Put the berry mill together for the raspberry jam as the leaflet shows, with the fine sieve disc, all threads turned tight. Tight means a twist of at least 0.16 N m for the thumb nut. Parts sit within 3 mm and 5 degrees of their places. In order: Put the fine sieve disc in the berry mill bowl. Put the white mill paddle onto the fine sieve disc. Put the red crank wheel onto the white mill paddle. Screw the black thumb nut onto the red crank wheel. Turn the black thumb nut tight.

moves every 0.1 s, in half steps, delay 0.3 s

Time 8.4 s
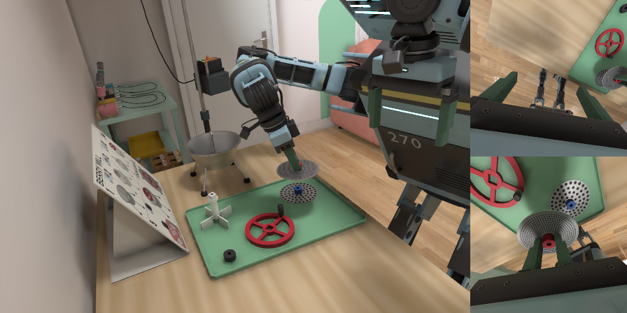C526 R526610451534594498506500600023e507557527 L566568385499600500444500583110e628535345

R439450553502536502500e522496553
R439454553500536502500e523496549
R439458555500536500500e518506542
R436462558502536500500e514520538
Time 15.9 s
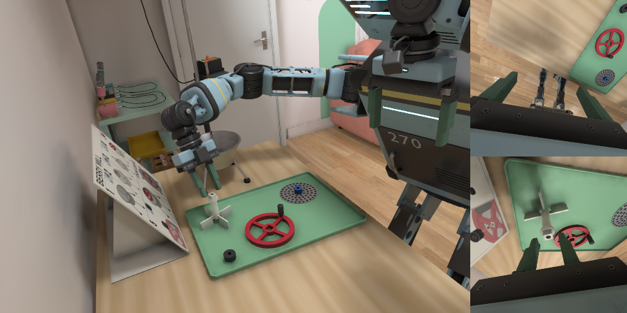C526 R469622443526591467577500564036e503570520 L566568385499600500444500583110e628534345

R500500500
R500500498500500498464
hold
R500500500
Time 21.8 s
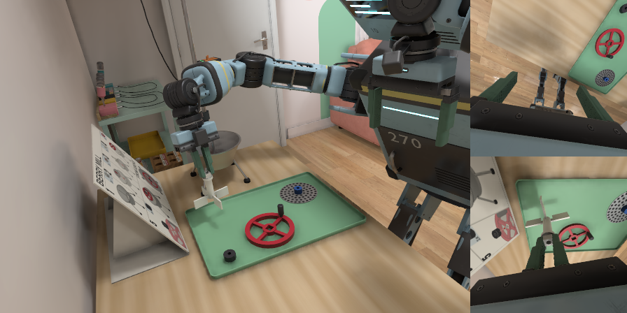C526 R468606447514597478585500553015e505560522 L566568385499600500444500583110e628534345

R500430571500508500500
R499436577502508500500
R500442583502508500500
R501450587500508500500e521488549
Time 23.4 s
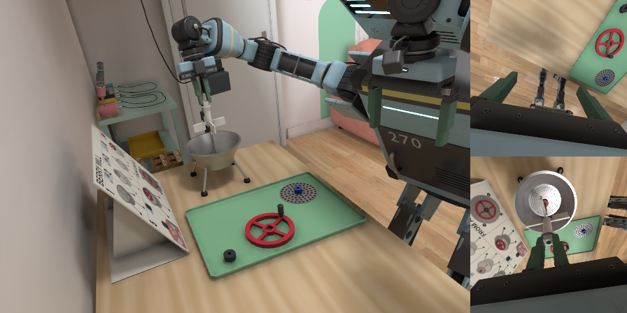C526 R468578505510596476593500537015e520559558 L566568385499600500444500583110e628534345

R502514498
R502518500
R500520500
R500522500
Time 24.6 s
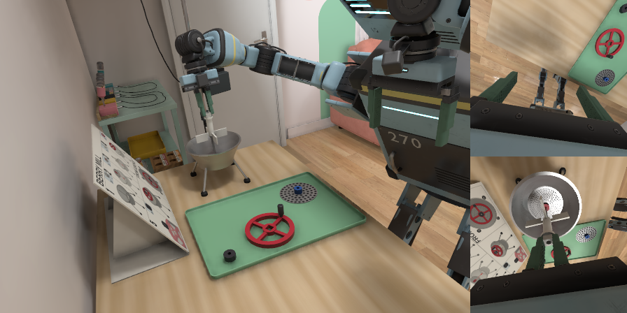C526 R468587505509597476593500537015e520563561 L566568385499600500444500583110e628534345

R500526500
R500544500
R500554500
R500558500
R500554500
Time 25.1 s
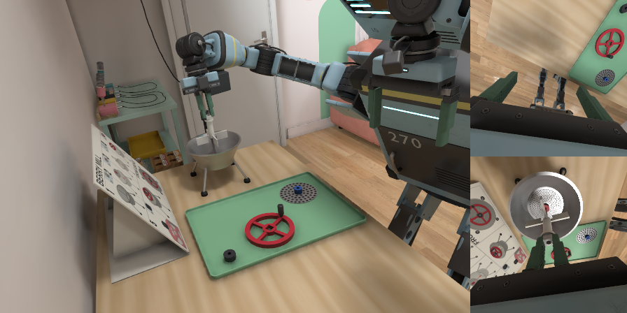C526 R468590505509597476593500537015e521565562 L566568385499600500444500583110e628534345

R500540500
R500524500
R500512502
R500506502500500500521
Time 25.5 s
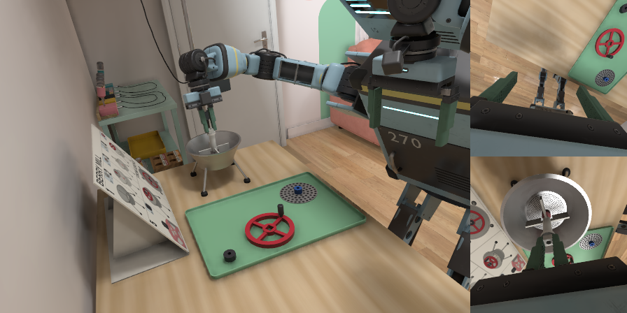C526 R468604505509597476593500537015e522570565 L566568385499600500444500583110e628534345

R500502500
hold
hold
hold
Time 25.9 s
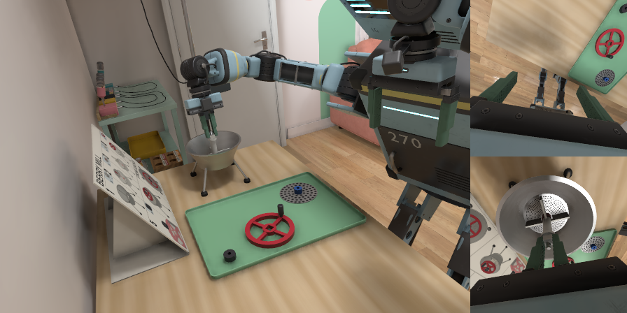C526 R468606505509597476593501537025e522571565 L566568385499600500444500583110e628534345

hold
R500484500
R502466498500502500515
R506446487
R512436472502502502500
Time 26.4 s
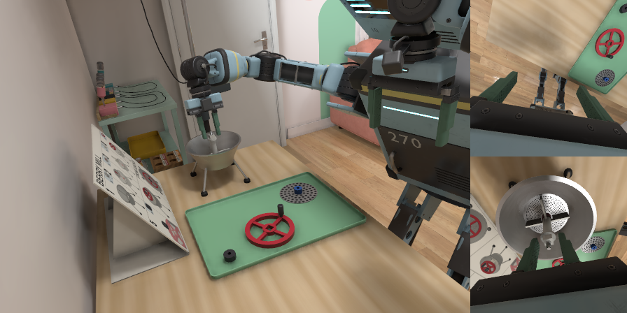C526 R468606505509597476593501537036e522571565 L566568385499600500444500583110e628534345

R524450444504506501500
R537474420506508501500e485468468
R542498411507508503500e485468466
R541514409508508503500
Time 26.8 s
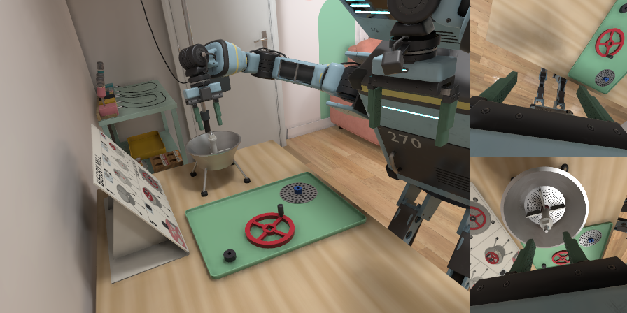C526 R470596502508597476593501536051e520567562 L566567385499600500444500583110e628534345

R542526411508510501500
R540534413507510503500
R540540415508510503500
R540544415508510501500
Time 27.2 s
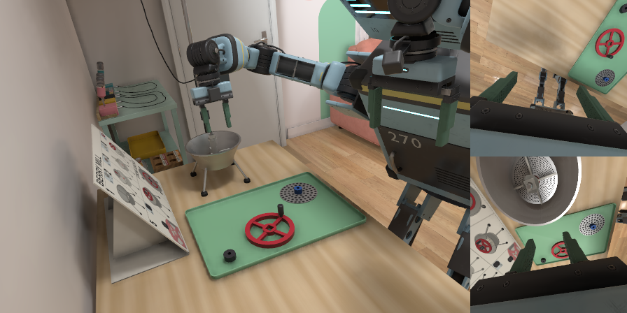C526 R478594483505598482595500530051e517561555 L566567385499600500444500583110e628534345

R536548418508510501500e480482434
R535552420508510503500
R537552420508510503500
R537554422508510501500
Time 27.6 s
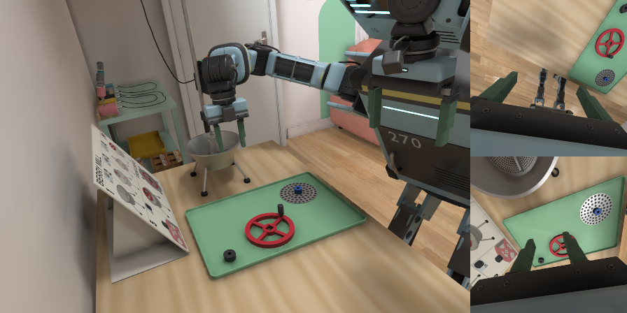C526 R487602464503599488598500522051e511558542 L566568385499600500444500583110e628534345

R535556422506510501500
R535556422506508501500e491506412
R534550428504506501500e498502415
R529544437504506501500
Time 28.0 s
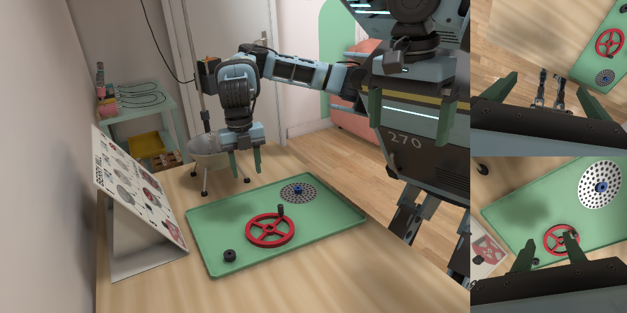C526 R496616444501600496599500513051e506557520 L566568385499600500444500583110e628534345

R522532454
R514518472
R504506487
hold
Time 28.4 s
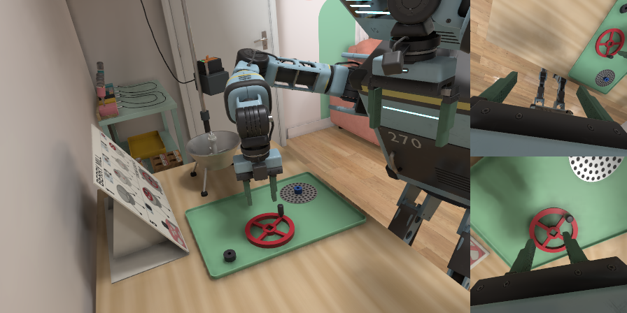C526 R503626429500600500600500508051e506558503 L566568385499600500444500583110e628534345

R500500500
hold
R500502502
R500510502
R500522502
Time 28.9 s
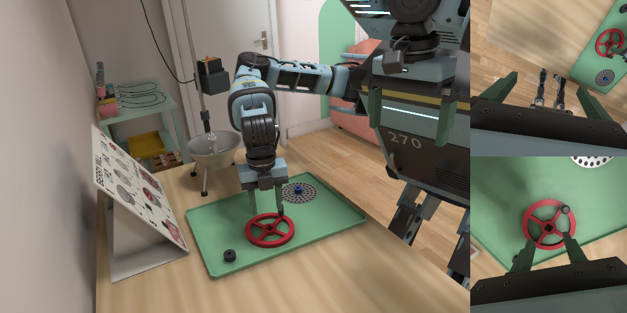C526 R504628426500600500600500508051e506559502 L566568385499600500444500583110e628534345

R500538502
R500550502
R500552502
R500546502
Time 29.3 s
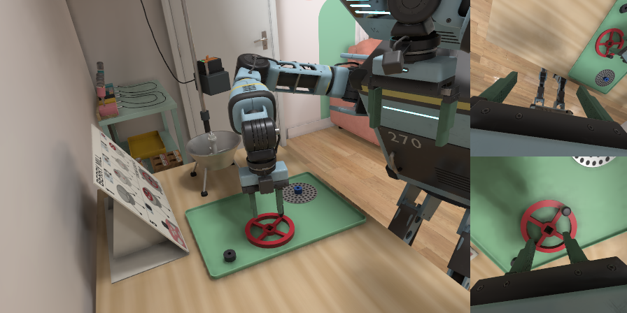C526 R504633426500600500600500508051e505561502 L566568385499600500444500583110e628534345

R502534502
R502520500
R500510500
hold
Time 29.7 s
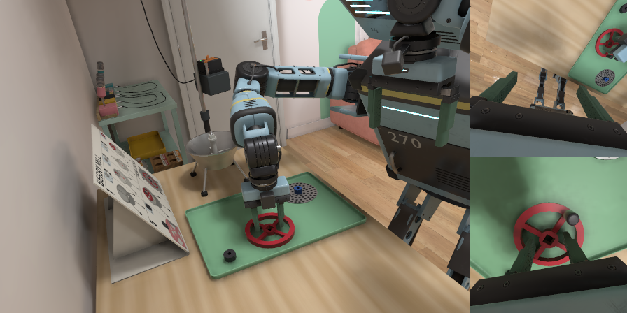C526 R504643427500600500600500508051e504566501 L566568385499600500444500583110e628534345

hold
R500498500500502500460
R500498498500502500460
R500500498500500500460
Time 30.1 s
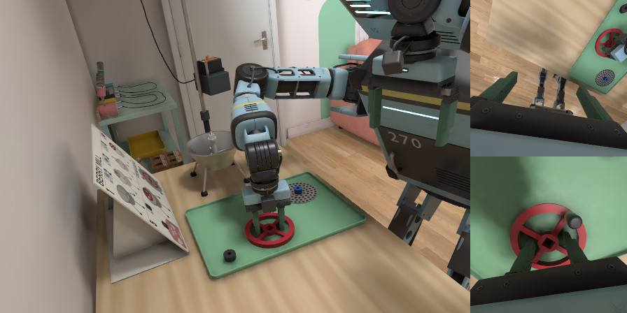C526 R504644427500600500600500508051e504567500 L566568385499600500444500583110e628534345

R500502500500498500490
R500502500500500500490
R500502500500500500490
hold
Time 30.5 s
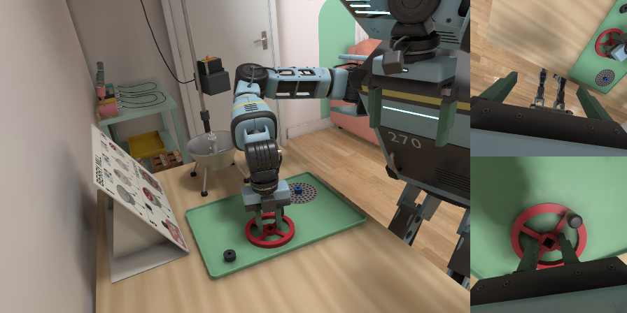C526 R504644426500600500600500508035e504567500 L566568385499600500444500583110e628534345

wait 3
R500484502
R499462504500498500500e503478508
R490436518500490500500e504466528
R483418537500482500500e504462544
R476414554502478498500e505466560
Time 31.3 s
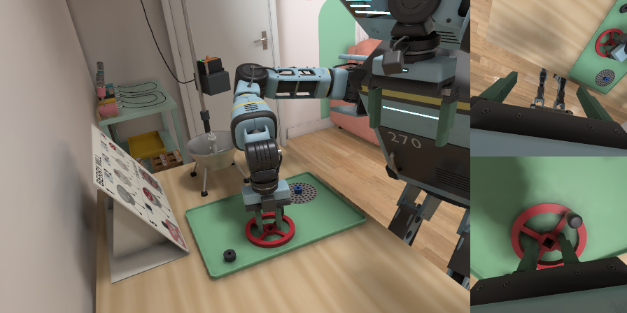C526 R504643427500600500600500508035e504566501 L566568385499600500444500583110e628534345

R471416563502474500500e506472570
R467422567500470500500e508478570
R466424570500466500500e512478569
R466426574502464500500
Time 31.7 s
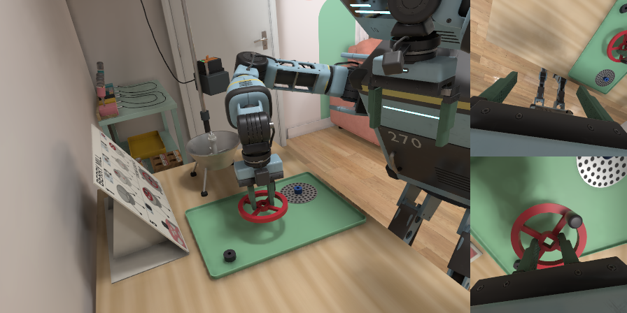C526 R500626434500600500598500520035e505558510 L566567385499600500444500583110e628534345

R465430576502464500500
R463436578500464500500
R463440580500464500500
R462444582502462500500
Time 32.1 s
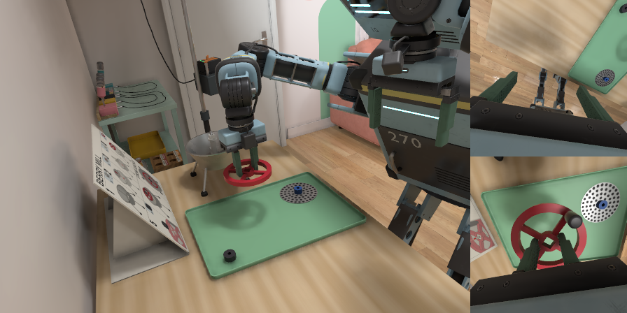C526 R493609450500600500590500544035e508554526 L566568385499600500444500583110e628534345

R458448585502462500500
R457458589502464500500e519502550
R457470593502466500500
R455486595500468500500
